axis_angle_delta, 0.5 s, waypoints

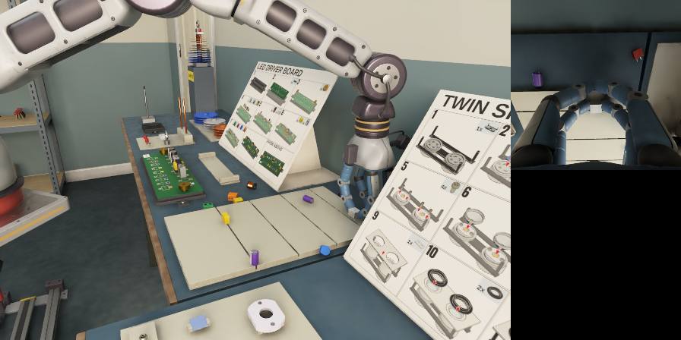R 582 -691 27, 2 -4 -100, -71 -70 1, 0, tips 18 -8 144, 18 5 143, -18 14 146, -18 -16 146. Base. Camera -45 -692 339, 87 32 -37, 35 -94 0

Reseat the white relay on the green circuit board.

position: 0.0 0.1 3.4; rotation: 0.23 -0.86 0.44 3.4; thumb: 0.0 0.4 -0.2; index: 0.0 -0.4 -0.2; middle: 0.0 -1.4 -0.7; ring: 0.0 1.4 -0.6
